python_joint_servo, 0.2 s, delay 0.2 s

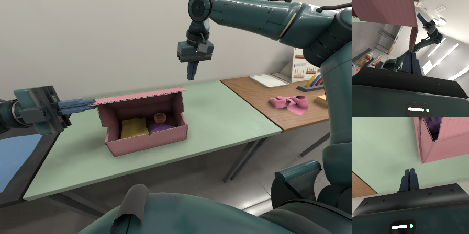R joints 119 38 -101 84 104 -91 45, 534 -206 1042, 18 0 -98, 0 100 0, 2. L joints 91 70 -95 111 2 49 14, 415 125 1054, 1 -100 0, 33 0 94, 2. Torso joints 300. Base. Head -16 42. Camera 110 -23 1235, 72 -20 -67, -27 -96 0
right.servo_j([2.069, 0.665, -1.771, 1.473, 1.820, -1.594, 0.783])
right.gripper.move(0.002)
left.servo_j([1.590, 1.222, -1.662, 1.933, 0.038, 0.856, 0.250])
left.gripper.move(0.002)
torso.move(0.300)
base.move(0.000, 0.000, 0.000)
head.move(-0.279, 0.732)

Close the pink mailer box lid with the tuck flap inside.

right.servo_j([1.993, 0.344, -1.778, 1.181, 1.954, -1.670, 0.803])
right.gripper.move(0.000)
left.servo_j([1.460, 1.244, -1.624, 1.965, 0.020, 0.842, -0.319])
left.gripper.move(0.000)
